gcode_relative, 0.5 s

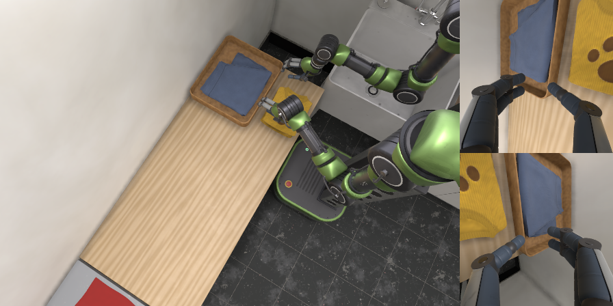R 459 -162 167, 68 20 -71, 72 0 69, 36, tips 0 -27 146, 12 26 147, -12 26 147. L 466 36 165, 67 -21 -71, -73 1 -68, 36, tips 0 27 145, 12 -26 147, -12 -26 146. Base. Camera 347 544 1373, 12 -20 -97, -87 -50 0

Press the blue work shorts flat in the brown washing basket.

T1 G91 G1 X0.5 Y-0.1 Z-0.2 A0.0 B0.0 C0.0 S36.0
T2 G91 G1 X48.4 Y8.3 Z-26.7 A2.1 B8.9 C1.7 S35.8
